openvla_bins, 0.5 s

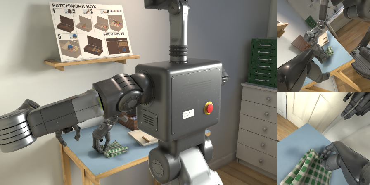R -176 286 1226, 5 96 29, -80 21 -57, 0, tips 16 42 122, 23 58 125, 6 57 124, -10 41 57, -22 41 52. L -295 207 1070, 20 90 39, -76 39 -51, 40, tips 15 -19 124, 24 -74 125, 6 -75 125, -10 -40 66, -21 -39 59. Base. Camera 604, -2 -97 -26

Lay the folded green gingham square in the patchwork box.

130 128 129 128 128 128 0 128 131 127 128 126 128 128 126 128 128 129 127 128 129 127 128 128 128 128 128 128 106 128 128 128 128 128 128 128 128 128 128 128 128 128 128 128 128 128 128
